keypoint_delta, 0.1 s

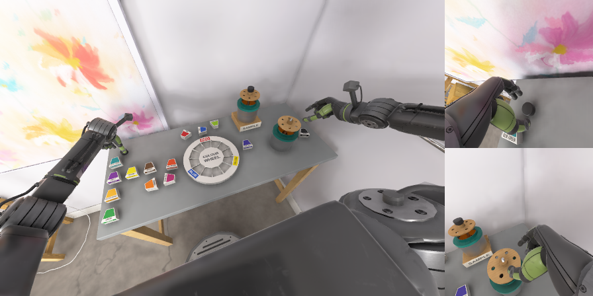R 345 395 474, -57 76 32, 45 -4 89, 31, tips 15 15 124, 15 79 125, 6 43 74, -10 40 65, -22 39 59. L -490 561 427, 0 100 -1, 84 -1 -54, 52, tips 15 -13 125, 24 -81 126, 6 -80 125, -10 -40 66, -21 -39 60. Base. Camera 608, 0 80 61, 100 0 0

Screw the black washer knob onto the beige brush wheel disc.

R500500500498500496502500504t500500500i500500500m500500500r500500500l501500499 L502518502493501505507501496t500496500i500505500m501505500r500500499l501500499 B500500500
